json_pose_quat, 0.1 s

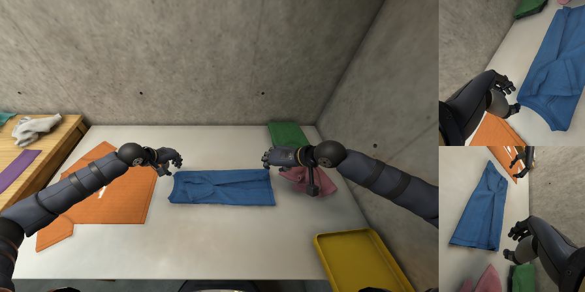R 491 -210 138, 32 -12 -94, 35 94 0, 30, tips 15 24 124, 21 69 125, 4 69 125, -12 70 122, -28 71 109. L 521 189 83, 0 0 -100, -82 57 0, 30, tips 15 -24 124, 21 -70 125, 4 -69 126, -12 -70 122, -28 -72 109. Base. Head 0 49. Camera 128 0 675, 66 0 -75, 0 -100 0
{"right": {"position": [0.491, -0.210, 0.138], "rotation": [0.169, 0.175, 0.969, -0.033], "gripper": 0.030, "thumb": [0.015, 0.024, 0.124], "index": [0.021, 0.069, 0.125], "middle": [0.004, 0.069, 0.125], "ring": [-0.012, 0.070, 0.122], "little": [-0.028, 0.071, 0.109]}, "left": {"position": [0.521, 0.189, 0.083], "rotation": [0.001, -0.463, 0.887, -0.001], "gripper": 0.030, "thumb": [0.015, -0.024, 0.124], "index": [0.021, -0.070, 0.125], "middle": [0.004, -0.069, 0.126], "ring": [-0.012, -0.070, 0.122], "little": [-0.028, -0.072, 0.109]}, "base": [0.000, 0.000, 0.000], "head": [-0.001, 0.850]}

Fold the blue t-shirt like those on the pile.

{"right": {"position": [0.487, -0.175, 0.135], "rotation": [0.171, 0.204, 0.963, -0.031], "index": [0.021, 0.070, 0.126], "ring": [-0.012, 0.069, 0.122], "little": [-0.027, 0.071, 0.110]}, "left": {"position": [0.521, 0.189, 0.084], "ring": [-0.012, -0.069, 0.122], "little": [-0.027, -0.072, 0.109]}}
